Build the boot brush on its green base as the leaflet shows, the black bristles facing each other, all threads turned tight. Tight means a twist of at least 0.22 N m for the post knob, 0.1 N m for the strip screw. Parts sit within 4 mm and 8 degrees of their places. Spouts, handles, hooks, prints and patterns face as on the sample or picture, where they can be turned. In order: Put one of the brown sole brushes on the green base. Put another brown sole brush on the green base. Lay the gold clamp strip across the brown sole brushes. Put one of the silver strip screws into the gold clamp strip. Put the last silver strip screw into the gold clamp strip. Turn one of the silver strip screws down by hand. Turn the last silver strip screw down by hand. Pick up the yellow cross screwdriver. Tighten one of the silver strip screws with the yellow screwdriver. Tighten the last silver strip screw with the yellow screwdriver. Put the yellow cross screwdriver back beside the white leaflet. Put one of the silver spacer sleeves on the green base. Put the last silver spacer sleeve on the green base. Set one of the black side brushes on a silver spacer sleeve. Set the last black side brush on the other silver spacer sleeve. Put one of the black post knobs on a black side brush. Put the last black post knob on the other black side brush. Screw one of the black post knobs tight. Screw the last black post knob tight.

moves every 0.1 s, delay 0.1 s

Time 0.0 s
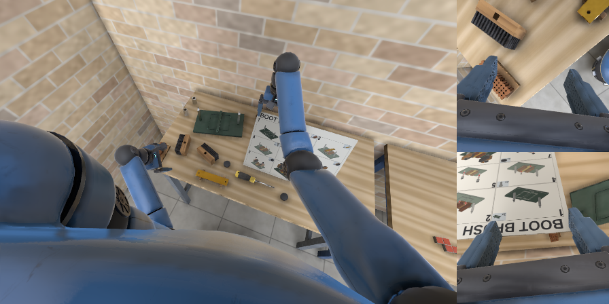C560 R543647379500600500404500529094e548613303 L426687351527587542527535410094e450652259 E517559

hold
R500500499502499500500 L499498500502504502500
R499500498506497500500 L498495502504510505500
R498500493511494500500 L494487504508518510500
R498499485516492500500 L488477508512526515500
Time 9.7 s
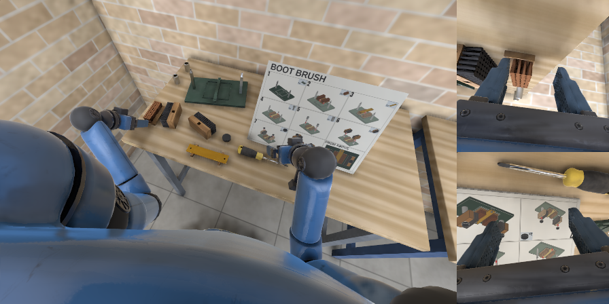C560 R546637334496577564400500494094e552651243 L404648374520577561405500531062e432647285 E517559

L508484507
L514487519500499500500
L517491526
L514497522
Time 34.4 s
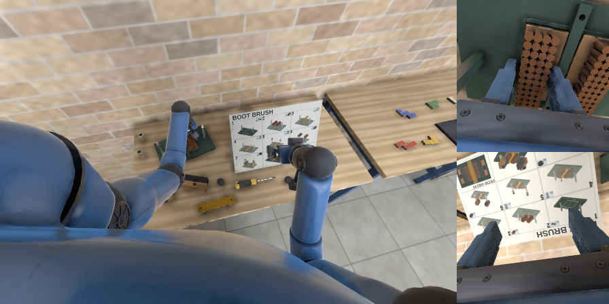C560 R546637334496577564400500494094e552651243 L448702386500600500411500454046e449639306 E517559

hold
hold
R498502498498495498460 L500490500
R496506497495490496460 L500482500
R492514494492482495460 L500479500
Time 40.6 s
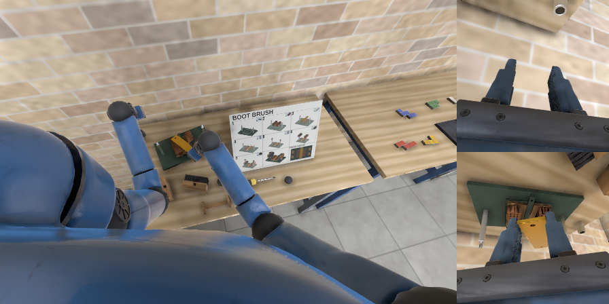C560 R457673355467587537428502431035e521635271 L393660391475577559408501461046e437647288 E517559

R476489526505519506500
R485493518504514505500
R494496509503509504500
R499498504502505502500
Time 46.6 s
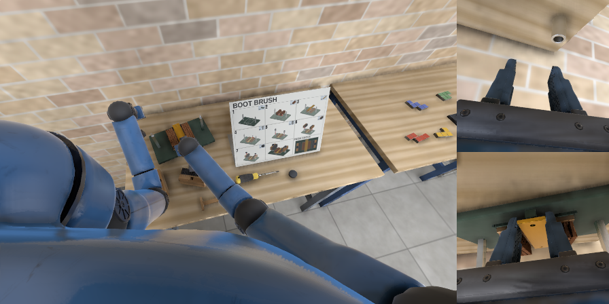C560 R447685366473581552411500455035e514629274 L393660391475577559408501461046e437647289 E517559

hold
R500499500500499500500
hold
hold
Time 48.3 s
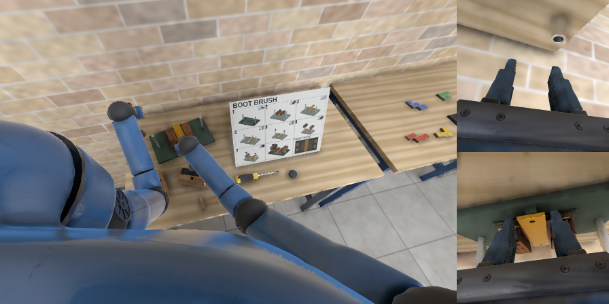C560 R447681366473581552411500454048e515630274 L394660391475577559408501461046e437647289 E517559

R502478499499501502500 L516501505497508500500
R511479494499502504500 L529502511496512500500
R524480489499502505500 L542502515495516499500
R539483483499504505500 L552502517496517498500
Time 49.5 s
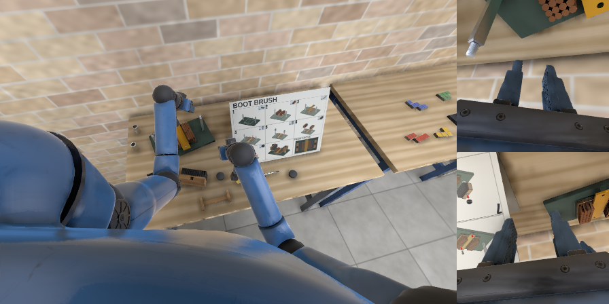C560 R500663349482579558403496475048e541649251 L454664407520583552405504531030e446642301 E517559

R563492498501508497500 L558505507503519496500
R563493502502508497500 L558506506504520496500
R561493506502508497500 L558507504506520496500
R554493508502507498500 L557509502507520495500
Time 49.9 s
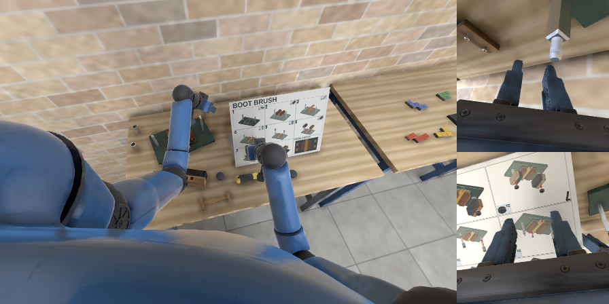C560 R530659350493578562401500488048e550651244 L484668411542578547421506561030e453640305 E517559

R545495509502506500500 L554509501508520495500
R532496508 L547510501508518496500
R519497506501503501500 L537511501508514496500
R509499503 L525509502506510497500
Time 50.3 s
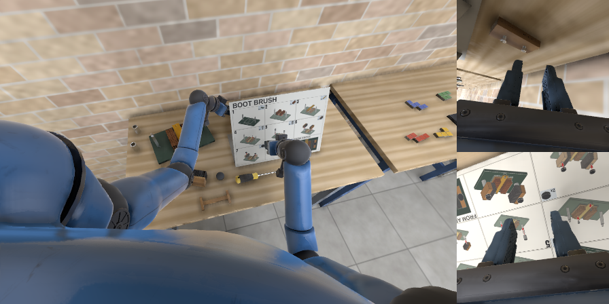C560 R545657353496577564400500494048e552651246 L505672411558570542441502581030e457638308 E517559

L514507502504506498500
L505504502
L500501501501501499500
hold
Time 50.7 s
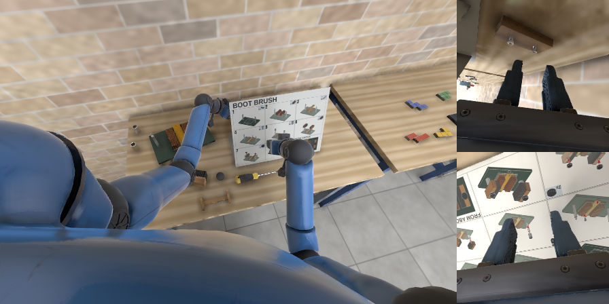C560 R546657353496577564400500495048e552651246 L509674412562567541446500584030e458637309 E517559

hold
L504505502
L509510506
L514514509499500500500
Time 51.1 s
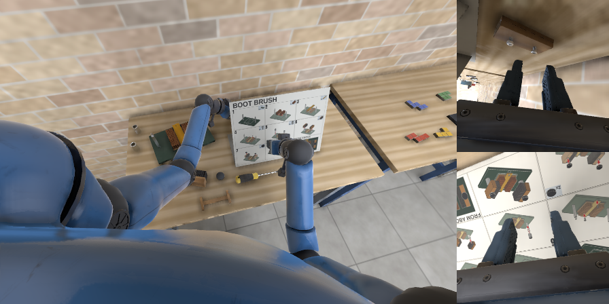C560 R546657353496577564400500495048e552651246 L511677413563567541446500584030e459636311 E517559

L516516510
L515515509
L512513507
L508509505
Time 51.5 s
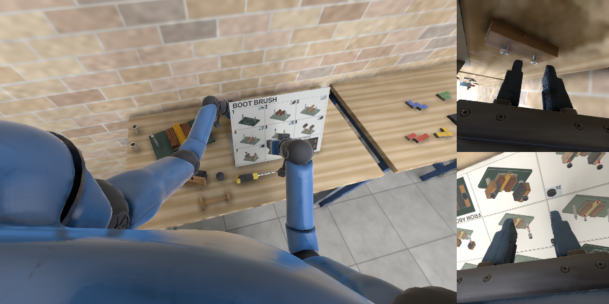C560 R546657353496577564400500495048e552651245 L517684417563567540446501584030e463631317 E517559

L506506504
hold
hold
hold
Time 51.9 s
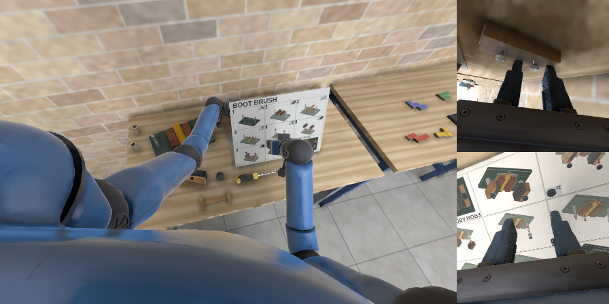C560 R546657353496577564400500495048e552651245 L519685418563567540446500584030e464629319 E517559

L500500499500500501470
hold
hold
hold
hold
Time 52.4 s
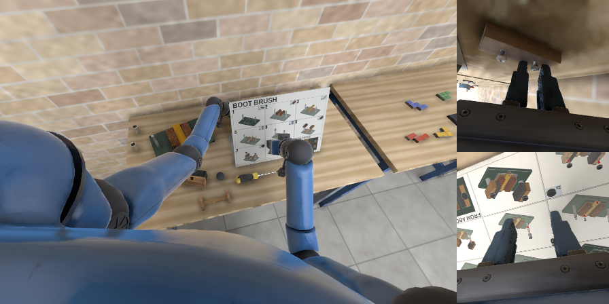C560 R546657353496577564400500495048e552651246 L519685418562567540446500584010e464629319 E517559

hold
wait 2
L500491500
L499482500
L495478499500498500500
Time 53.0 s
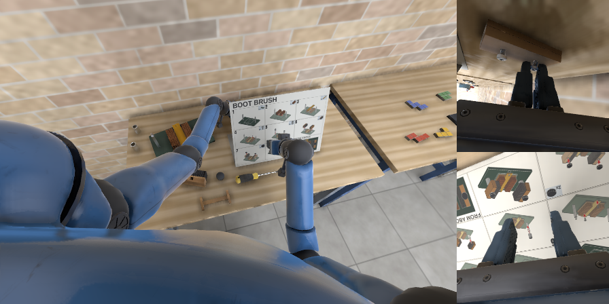C560 R546657353496577564400500495048e552651245 L519683418562567540446500584009e464630318 E517559

L489476498500496500500
L474473494499493501500
L460471491498491502500
L450474489498489501500
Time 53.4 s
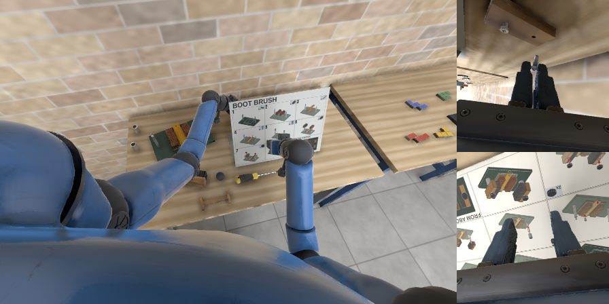C560 R546657353496577564400500495048e552651245 L512673417559568544441500580009e461634313 E517559

L445479488499488501500
L442484487499488501500
L441488487499488501500
L440494487499488501500
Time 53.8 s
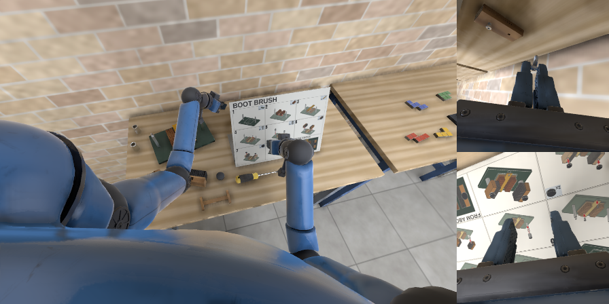C560 R546657353496577564400500495048e552651246 L485662411548570553426500567009e452642302 E517559

L440499488500487501500
L440504488500487500500
L440509487500487500500
L442515488501487500500
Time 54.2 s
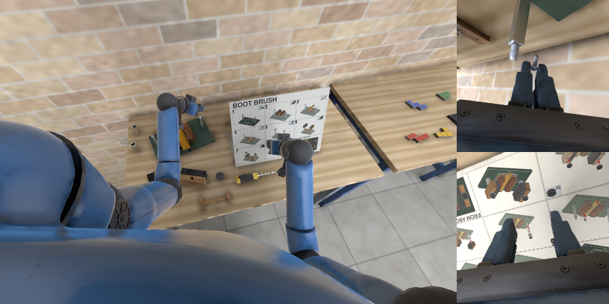C560 R546657353496577564400500495048e552651246 L459663405536571561414500551009e445646293 E517559

L445520488502488499500
L453523490502489499500
L464524492502491500500
L478520495501494500500
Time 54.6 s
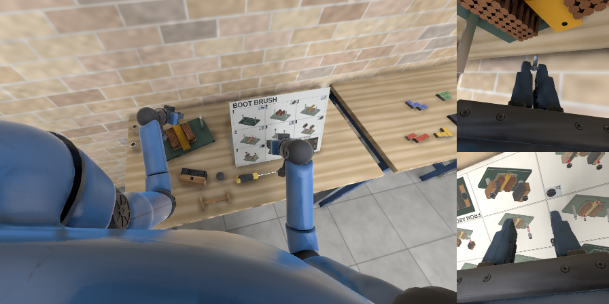C560 R546657353496577564400500495048e552651246 L438670401527569567407500537009e443648286 E517559

L490515498501496500500
L497508500
hold
hold
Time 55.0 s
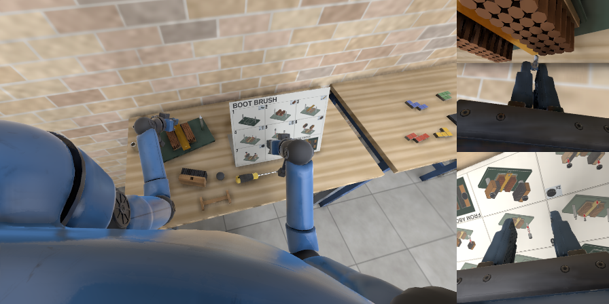C560 R546657353496577564400500495048e552651245 L432677400523568570405500531009e442649283 E517559

hold
L500500500500500499500
L499501500499500498500
L499501500499500498500
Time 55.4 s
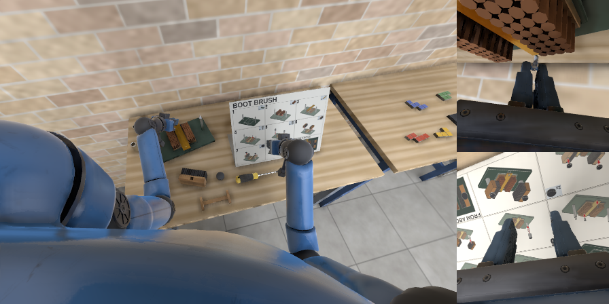C560 R546657353496577564400500495048e552651246 L432677400524568570405501531009e442649283 E517559

L499501500499500498500
L500502500
L500502500499500499500
L500502500
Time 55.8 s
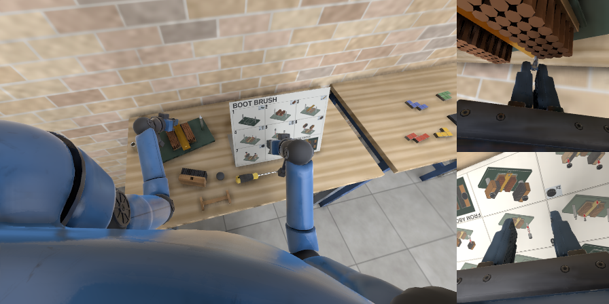C560 R546657353496577564400500495048e552651245 L432678400525568569405504531009e442649284 E517559

L500503500
L500503500
L500503499
hold
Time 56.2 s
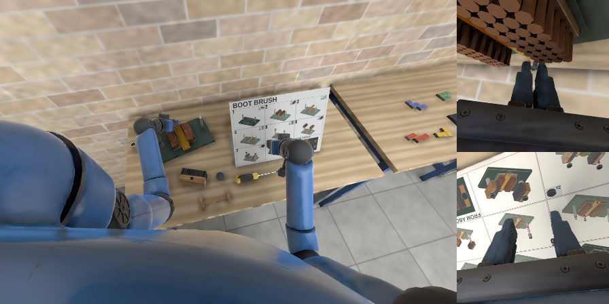C560 R546657353496577564400500495048e552651245 L432680400525568568405504531009e442649284 E517559

hold
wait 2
L500501500
L500502500
L500502500
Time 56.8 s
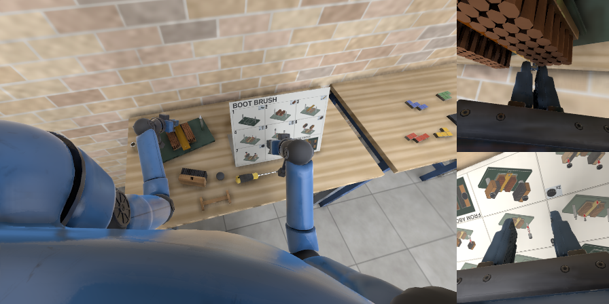C560 R546657353496577564400500495048e552651246 L432680400525568568405504531009e442649284 E517559

L500502499
L500503499
hold
hold
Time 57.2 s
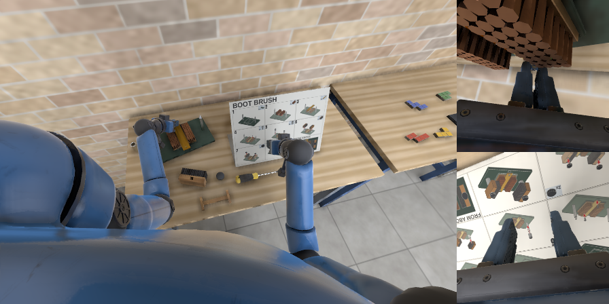C560 R546657353496577564400500495048e552651246 L431680400525568569405504531009e442649284 E517559

L500499500
L500496500
L500493500
L500492500
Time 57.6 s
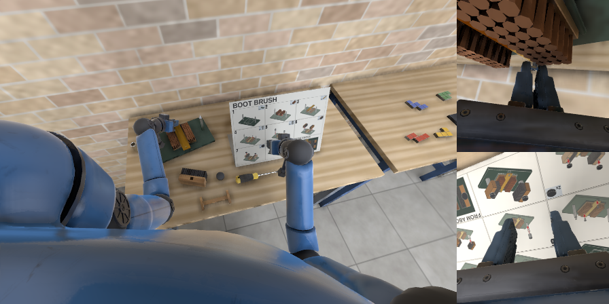C560 R546657353496577564400500495048e552651245 L432679399525568568405504531009e442649284 E517559

hold
hold
hold
L500500500500500499500
L500500500500500498500
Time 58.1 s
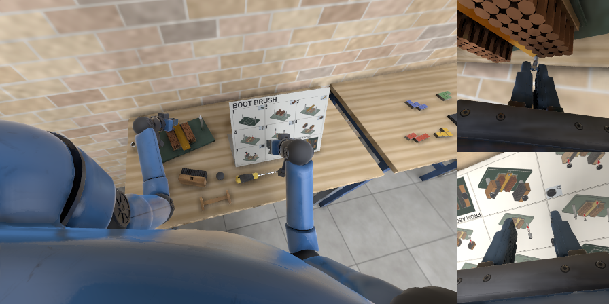C560 R546657353496577564400500495048e552651246 L432678400525568568405504531009e442648284 E517559

L500500500500500497500
L500500501499500497500
L500500501499500497500
L500501500
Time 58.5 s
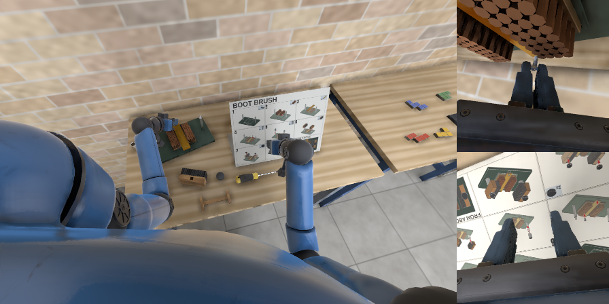C560 R546657353496577564400500495048e552651246 L432678400528568568405509531009e441648285 E517559

L500502500500500499500
L501503500
L501503500
L500503500
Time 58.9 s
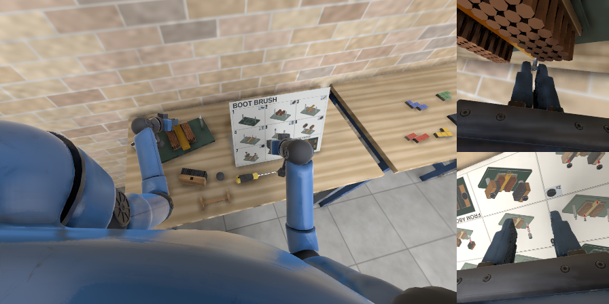C560 R546657353496577564400500495048e552651246 L432679400529567568405510531009e441648285 E517559

L500502500
hold
hold
L500501499
L501502499
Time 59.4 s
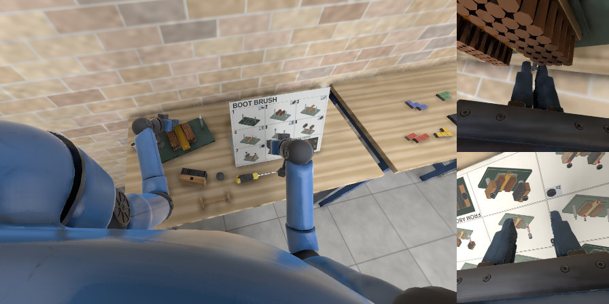C560 R546657353496577564400500495048e552651245 L432680400529568568405510531009e441648285 E517559

L501503499
hold
L500502500
hold
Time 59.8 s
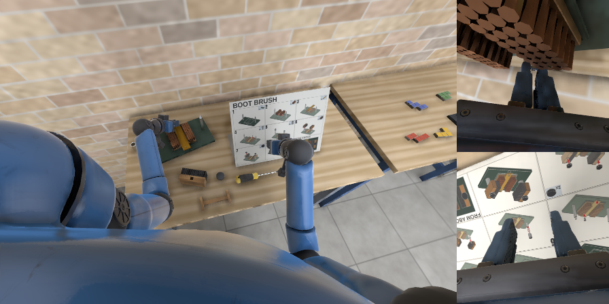C560 R546657353496577564400500495048e552651246 L432681400529568568405510531009e441648285 E517559

L500500500
hold
L501500500500500500510
L500500500500500500509
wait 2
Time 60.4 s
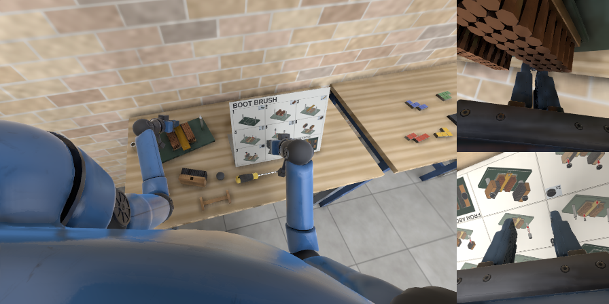C560 R546657353496577564400500495048e552651246 L432681400529568568405510531009e441648285 E517559

hold
hold
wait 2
L499493497
L498485494500500500512
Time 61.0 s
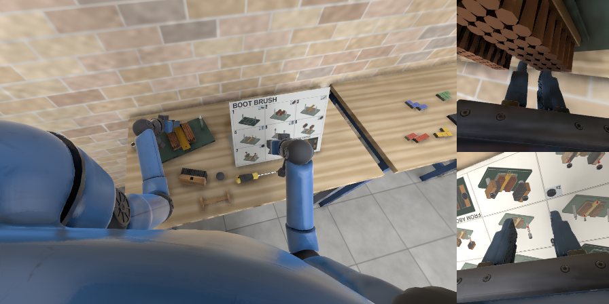C560 R546657353496577564400500495048e552651245 L432680399529568568405510531018e441648284 E517559

L498480493500501500500
L502478495500503501500
L514476504499507502500
L527476513499511502500
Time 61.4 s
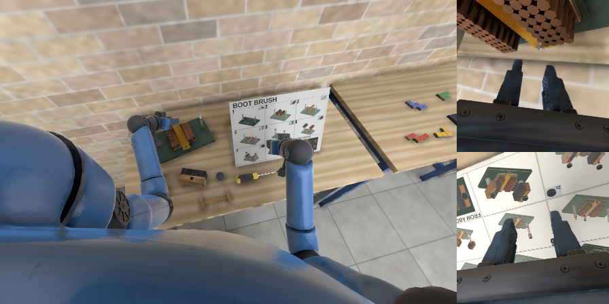C560 R546657353496577564400500495048e552651246 L434670398532568566407509536030e441648286 E517559

L539479518499514502500
L548483520499515503500
L553487518499516503500
L556492513500516502500
